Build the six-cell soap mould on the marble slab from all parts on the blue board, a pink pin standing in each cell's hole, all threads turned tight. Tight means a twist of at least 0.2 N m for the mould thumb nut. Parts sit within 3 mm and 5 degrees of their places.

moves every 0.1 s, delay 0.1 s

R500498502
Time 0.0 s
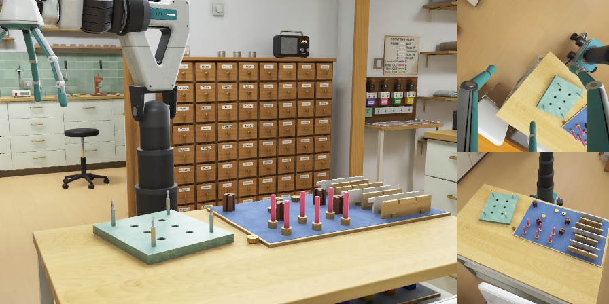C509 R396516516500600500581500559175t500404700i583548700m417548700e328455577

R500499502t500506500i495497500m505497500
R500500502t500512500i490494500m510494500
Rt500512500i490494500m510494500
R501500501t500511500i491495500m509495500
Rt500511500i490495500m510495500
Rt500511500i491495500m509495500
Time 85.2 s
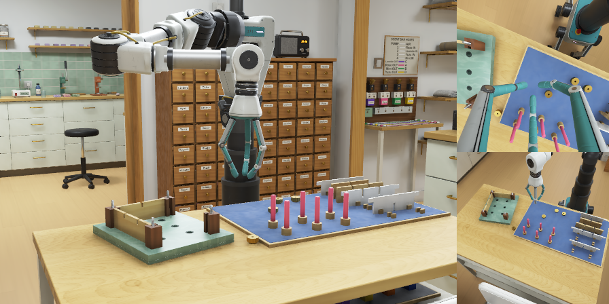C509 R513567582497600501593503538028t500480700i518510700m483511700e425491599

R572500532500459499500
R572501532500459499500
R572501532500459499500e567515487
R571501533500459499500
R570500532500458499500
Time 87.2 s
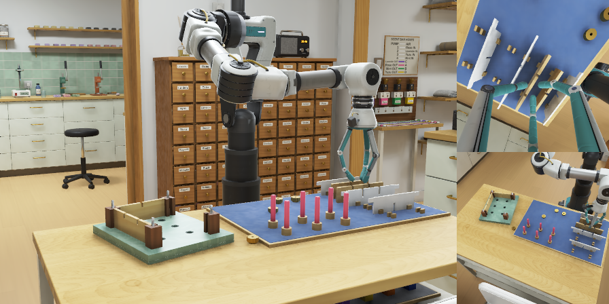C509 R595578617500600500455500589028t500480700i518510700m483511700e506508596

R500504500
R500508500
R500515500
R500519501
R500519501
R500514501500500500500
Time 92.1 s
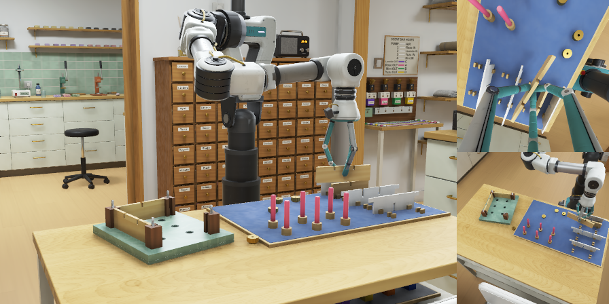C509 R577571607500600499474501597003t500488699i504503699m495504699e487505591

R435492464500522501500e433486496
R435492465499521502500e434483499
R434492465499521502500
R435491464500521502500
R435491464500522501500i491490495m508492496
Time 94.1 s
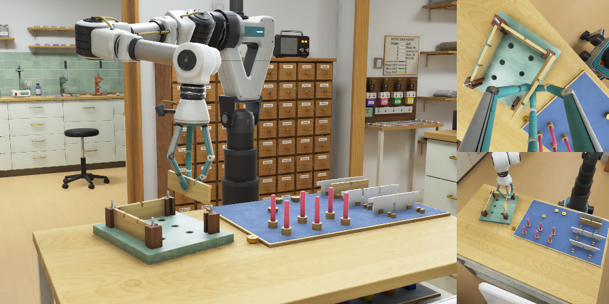C509 R476568550495600502576503564003t500488699i504503699m495503699e411479607

hold
hold
R500499501
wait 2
R500501502499501499500
R500503503
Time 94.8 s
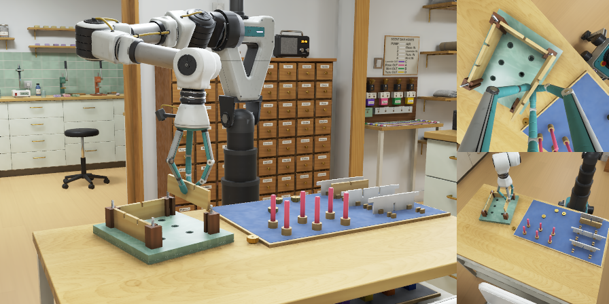C509 R476570550495600502576503564003t500488699i504503699m495503699e411479607

R500505503499501499500
R501504502
R501503501
R501501501500499500500t501512495m506492496
R501500502500498500500
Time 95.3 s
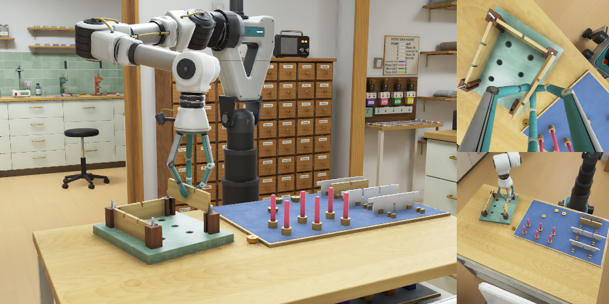C509 R477572550496600501577503564003t500488699i504503699m495503699e411479608

R501500502
R501501501
R500502501499500499500
R500502500
R500501501498500499500
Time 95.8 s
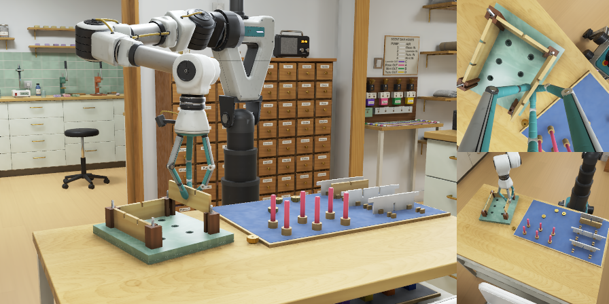C509 R477574550496600501576502565003t500488699i504503699m495503699e411480607

R501500501498501499500
R501500502498501499500
R500500502498501499500
R500500502499501499500t501512496i492489495m505493497
R500500502499501499500
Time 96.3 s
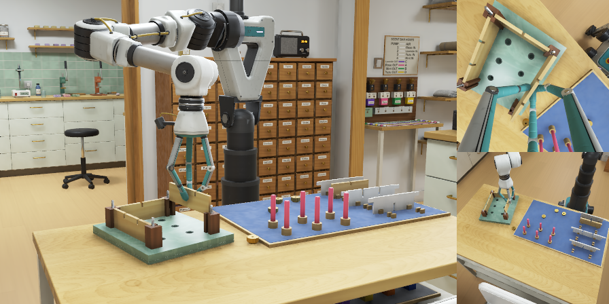C509 R477574550498600498577503564003t500488699i504503699m495503699e410479608

R499500503498500498500
R499501503
hold
hold
hold
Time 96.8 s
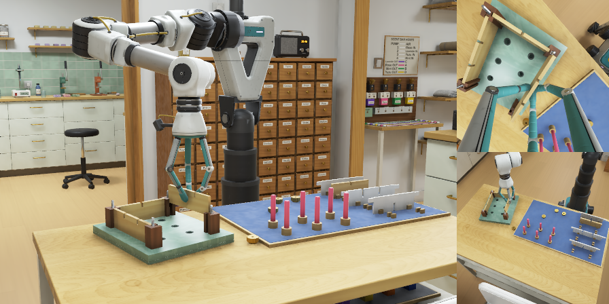C509 R477575550500600496577503564003t500488699i504503699m494503699e408478610

hold
R500502501501500500500
R500506501
R500509500
R500508500501500500500
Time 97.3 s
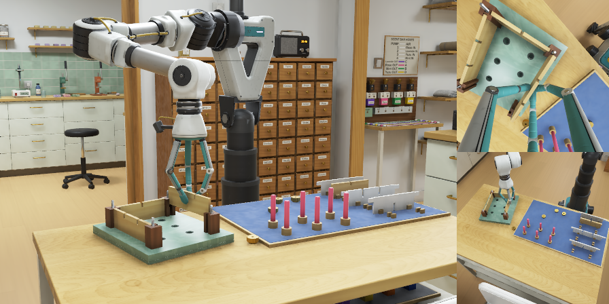C509 R477577550500600497577502564003t500488699i504503699m494503699e409479609

R501505500
R501502501
R500500502
R499499503
hold
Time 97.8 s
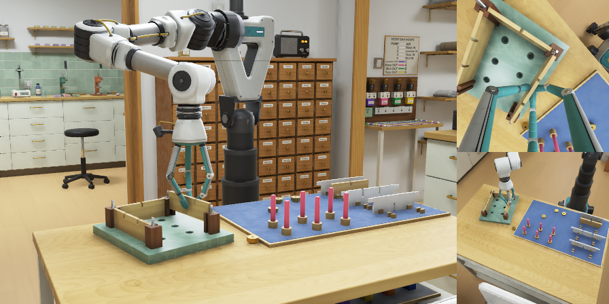C509 R477579550500600498577501564003t500488699i504503699m494503699e410480609

R499499503
R500500502
R501502501
R501506500
R501509501
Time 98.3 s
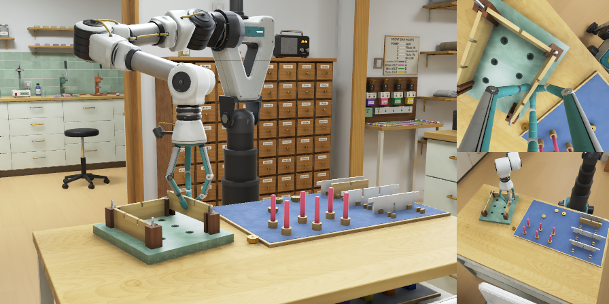C509 R477580550500600498577501564003t500488699i504503699m494503699e409480609

R500510501
R500509501
hold
R501503501
hold
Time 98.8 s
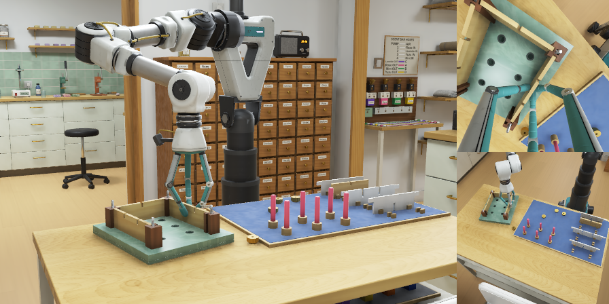C509 R477584550500600498577501564003t500488699i504503699m494503699e410482608

hold
R500499502t501509497i494492497m503494498
R500498502t500503499i498497499m501498499
Rt500499500i501500500m499500500
Rt500499500i501501500m499501500
Rt500499500i502501500m498501500
R500497501t500498500i502501500m498501500
R500491501t500494500i507503500m494503500
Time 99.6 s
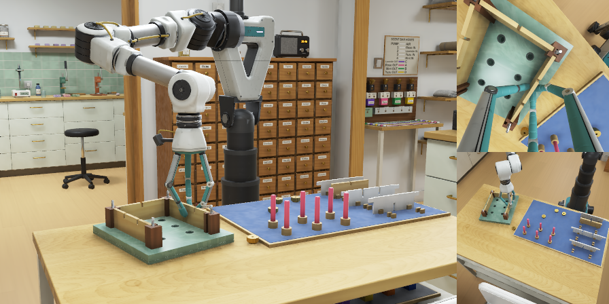C509 R477584550500600498577501564007t500486699i505504699m493504699e410482608

R501484501t500492500i511505500m491505500
R503476502t500495500
R506471505t500499500
R518472514t500502500e501493498
R532478524500498501500i501501501m499501501
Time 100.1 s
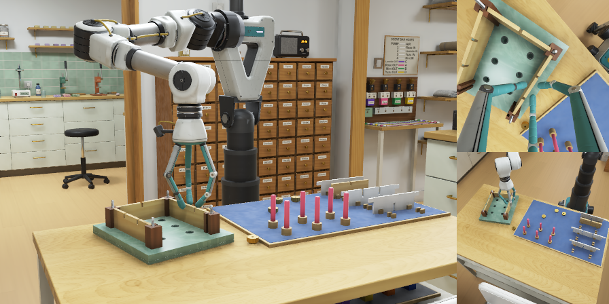C509 R477578550500600498577501564027t500478699i517510699m484509699e409480609

R548485533500490501500
R557490539500481500500
R562494543501473500500
R563495545501471500500
R564497545501472500500e535522480
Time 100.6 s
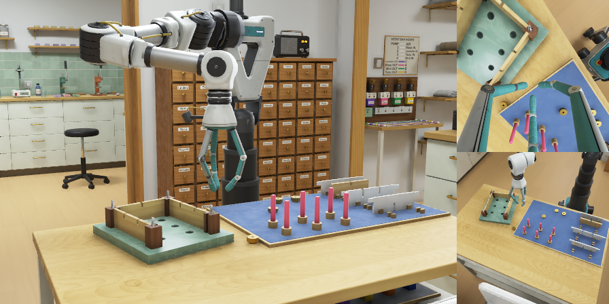C509 R497571564500600498564502577028t500480699i518511700m482510700e415483604

R564497545500475500500e539522480
R564498545500478500500e544522480
R564498545500478500500
R564498544501479500500
R564498544501478500500
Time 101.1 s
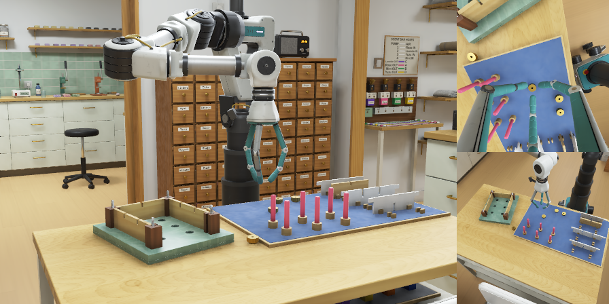C509 R525570583500600498530502595028t500480699i518511700m482510700e434494595

R564497544501479500500
R564497545500478499500
R564498545500478499500
R563498545500477500500
R564499544500472500500
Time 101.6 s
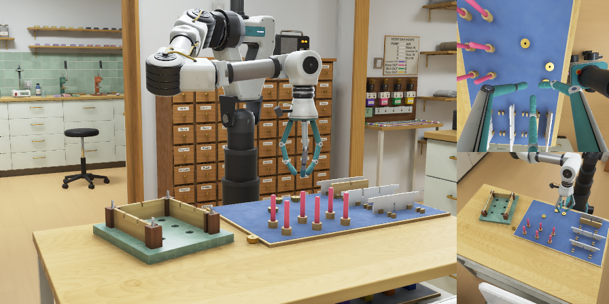C509 R553570602500600499497501600028t500480699i518511700m482510700e463503590

R563500544501468500500
R562502543501472500500
R558504541500481500500
R548509535
R536513526500496499500
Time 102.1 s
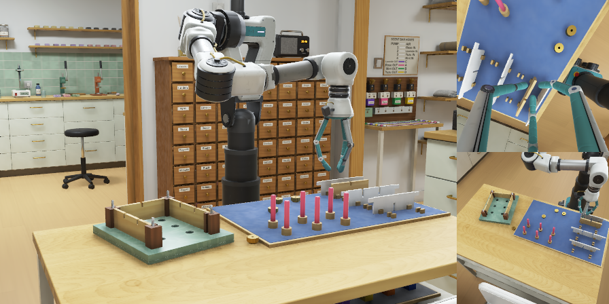C509 R581571621499600500458499591028t500480699i518511700m482510700e494506593

R520517515500499499500
R508516507
R501512503
R500506501
hold
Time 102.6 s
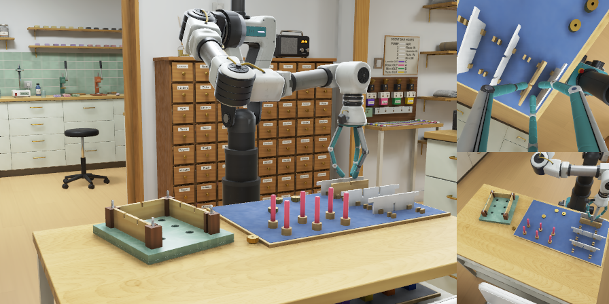C509 R590577627500600500455500589028t500480699i518511700m482510700e504510597

hold
hold
R500503501
R500508501
R500515501
R500519501
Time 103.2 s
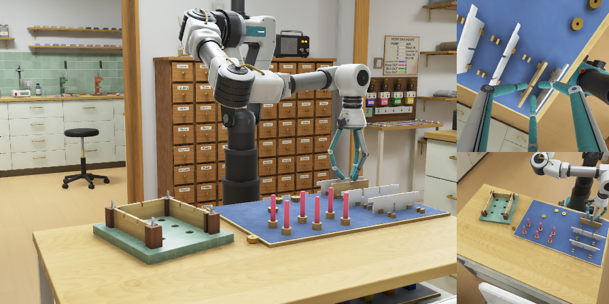C509 R590579627500600500455500589028t500480699i518511700m482510700e503511597

R500519502
R500515502
R500509501
R500504501
hold
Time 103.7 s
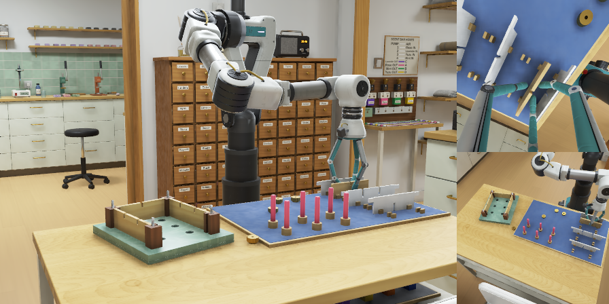C509 R590587627500600500455500589028t500480699i518511700m482510700e503514599

hold
hold
Rt500504501i495497500m505497500
hold
Rt500505500i495497500m505497500
Rt500506500i495497500m505497500
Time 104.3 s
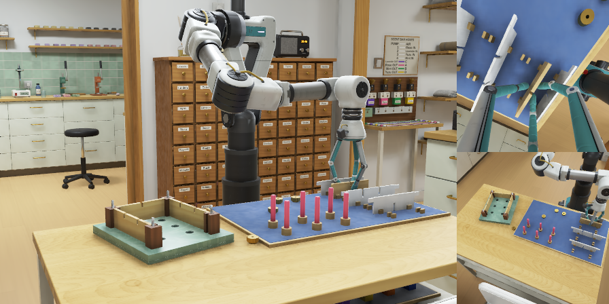C509 R590587627500600500455500589019t500484700i513508700m487508700e503514599

Rt500506500i495497500m505497500
Rt500506500i495497500m505497500
Rt500501499i495497499m501499499
Ri495496499m500499499
Ri495496499
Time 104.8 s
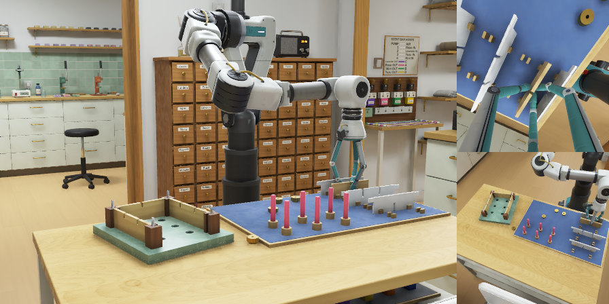C509 R590587627500600500455500589008t500488700i507505700m491506700e503514599

Rt500505499i498497499m503497499
Rt500509497i493495496m509495497
Rt500513496i488492494m514492495
R500496501i488491494m511492495
R500491501
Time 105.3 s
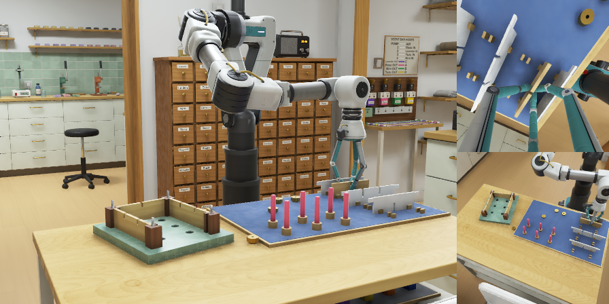C509 R590587627500600500455500589003t500489699i504505699m495505699e503514599

R500481501m509492496
R500471502i490491495
R500466501
R501470501
R500479501e502488494
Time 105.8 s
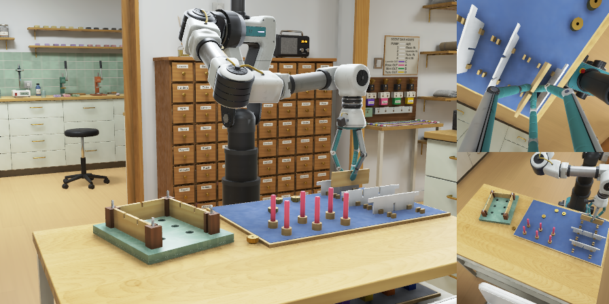C509 R590577627500600500455500589003t500489699i504504699m495504699e503511597

R500488502
R500494501
hold
hold
hold
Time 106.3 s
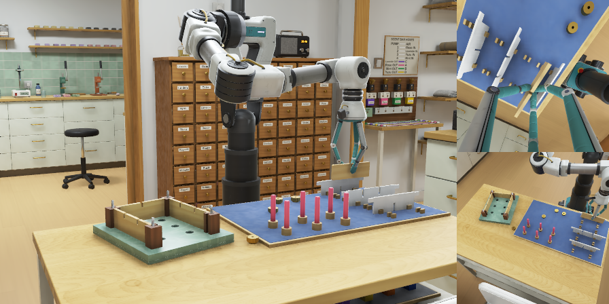C509 R590573627500600500455500589003t500489699i504504699m495504699e504507596

R497494499i491490495m508492496
R492490494
R481485483
R470485473500502500500
R465486468500510500500
R464489467500521500500
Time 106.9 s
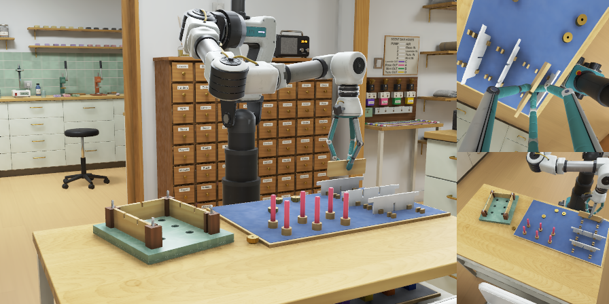C509 R585569622500600500456500590003t500489699i504504699m495504699e498505593

R465491468500534501500
R464492466499544502500
R459492462499548502500
R452493456499548502500
R447492451500545501500
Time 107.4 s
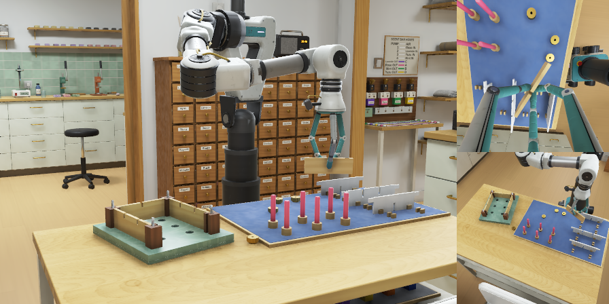C509 R568566606499600500504500600003t500489699i504504699m495504699e479504589

R444492448500543502500
R444492447500542502500
R444492447500542502500
R444492448500542502500
R444491448500541501500i491490495m507492496
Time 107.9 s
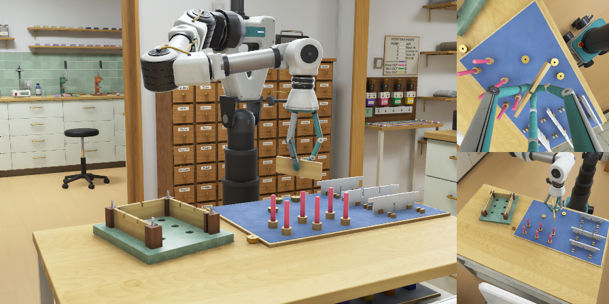C509 R544563583497600501566501575003t500489699i504504699m495504699e455499590

R444491448500541501500e457481509
R443492447500541501500e461481509
R443492447500541502500t501512495i492490495e466482509
R444492447500542501500
R444491448500542501500
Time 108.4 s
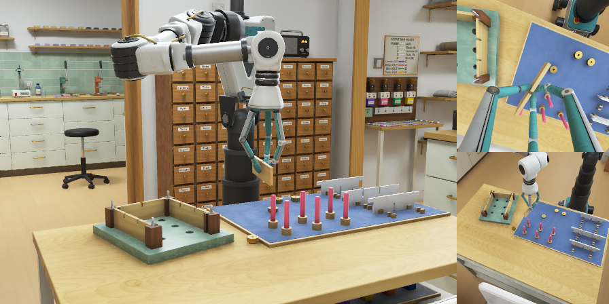C509 R519560560497600504598502522003t500489699i504504699m495504699e436492593

R444492449501543501500
R449493453501546500500
R454495458501549500500t501512496i493490496m506492497
R461497465500548500500
R464499468500544501500
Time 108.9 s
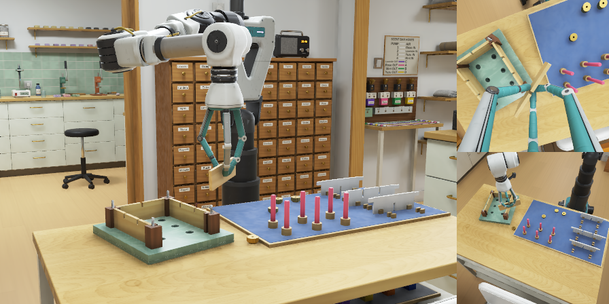C509 R496557538501600507589503455003t500489699i504504699m495504698e428487596

R462504466500530501500
R460511464
R466520469499504500500e508503496
R476527479
R488526490
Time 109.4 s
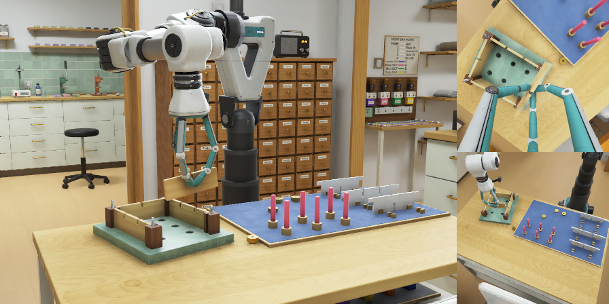C509 R479561522503600507563504423003t500489699i504504699m495504699e429488596

R496522497
R500513500
R500506502
hold
hold
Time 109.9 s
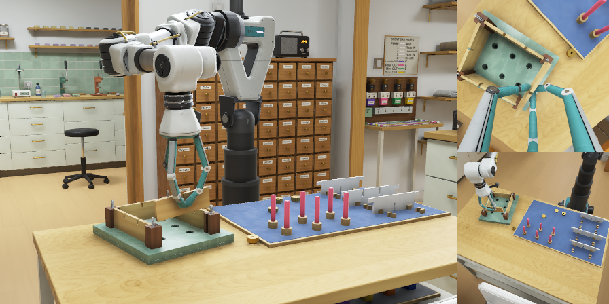C509 R476570519503600507564503423003t500489699i504504699m495504699e430490596

hold
R502500502
R502502502499501501500
R502504502
R501504501
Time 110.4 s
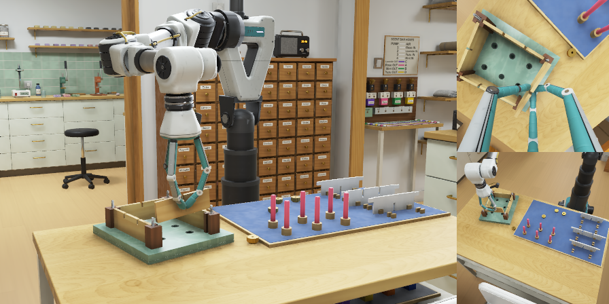C509 R476571519502600506563503423003t500489699i504504699m495504699e430490596

R501502501500499500500
R500501501
R500500501500498500500
R500500501500498500500
R500501502
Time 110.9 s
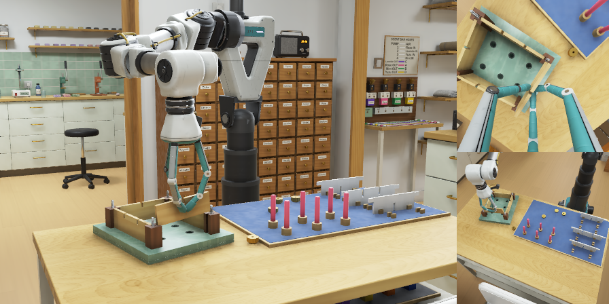C509 R476573519502600506564503423003t500489699i504504699m495504699e431491596

R500502502499500500500
R500502502498500501500
R500501502498501502500
R500500502498501502500
R501499501498501502500
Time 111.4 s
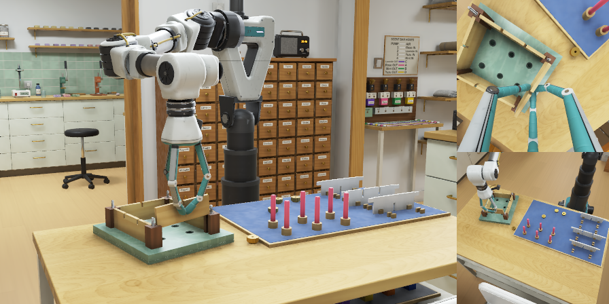C509 R476574519501600504564503424003t500489699i504504699m495504699e430491596

R501499501499501502500
R501499501499502502500t501512496m505491497
R502500502499501502500
R502501503498500502500
hold
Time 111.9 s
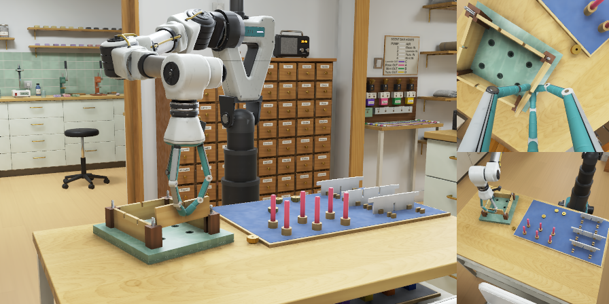C509 R476575518498600503563503422003t500489699i504503699m494503699e431491596

R501500503
hold
hold
hold
R500502501499499501500
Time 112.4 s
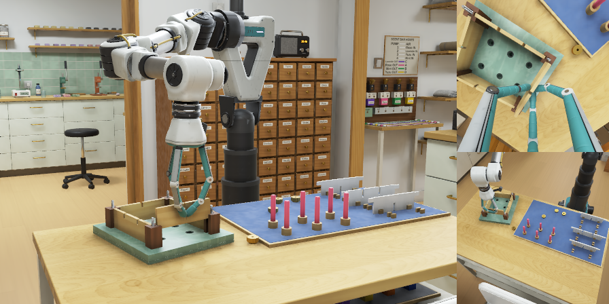C509 R476575519497600502563503423003t500489699i504503699m494503699e430492596

R499506501
R499509501
R499509501
hold
R500502501
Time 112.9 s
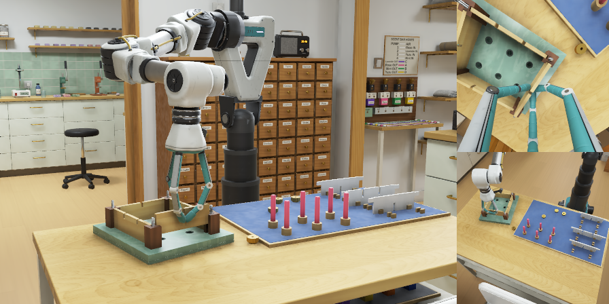C509 R476579518496600501564503423003t500489699i504503699m494503699e431493597

R501499502
R502499503
hold
hold
R500500501
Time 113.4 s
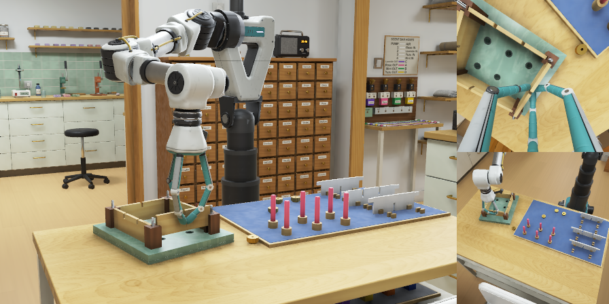C509 R476579519496600501564503423003t500489699i504503699m494503699e431493597

R499502501
R499506501
R500509501
R500510501
R500509501
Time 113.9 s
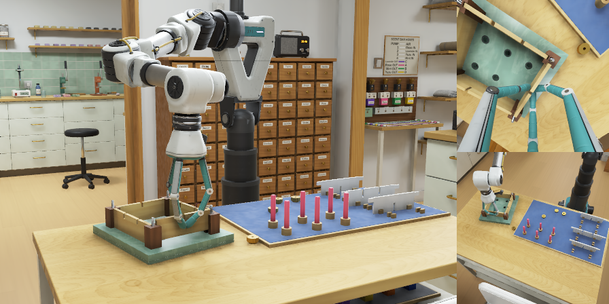C509 R476582519496600501564503423003t500489699i504503699m494503699e431494597

R500505502
R501502502
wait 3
Rt501510497i495493497m504493497
Rt500503499i498498499m501498499
R500498502t500499500i501500500m499500500
Rt500499500i501501500m499501500
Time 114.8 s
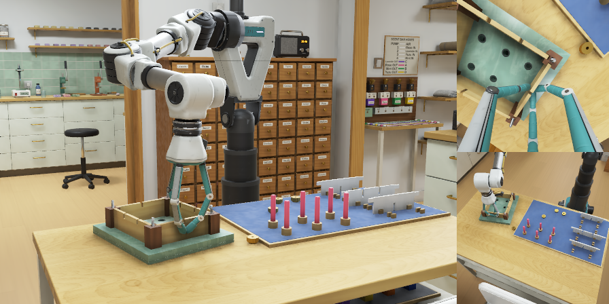C509 R476584519496600501564503423004t500488699i504504699m494504699e432495597

Rt500499500i502501500m498501500
R500497501t500498500i502501500m498501500
R500491501t500494500i507503500m493503500
R500484501t500492500i511505501m491505501
R502474503t500495500
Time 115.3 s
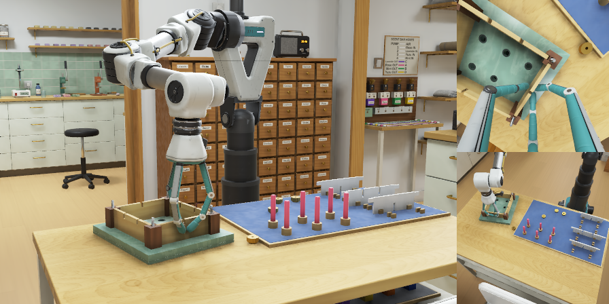C509 R476583519496600501564503423016t500482700i509507699m489507699e432495597

R506469506t500499500
R519470514i502501500m498501500
R533476524
R548483534500501500500i501500500e505499497
R557487541500503500500e508503497
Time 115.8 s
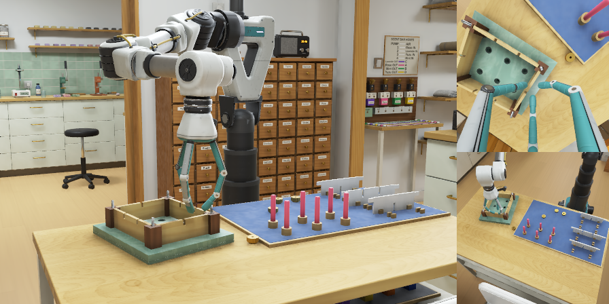C509 R484572524496600500564503423028t500480700i517510700m482510699e430492597

R562490545500504499500e513505495
R564492547501505499500e517509494
R564494547501504499500
R564495546501504499500
R564495546500504499500
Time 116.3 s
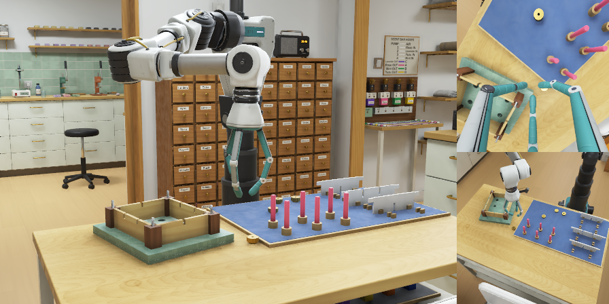C509 R511569543497600501559502419028t500480700i517510700m482510699e436494595

R564494546500504499500
R564494546500503499500
R564494546500503499500
R563495546500503499500e545513494
R563495546500504499500e548512496
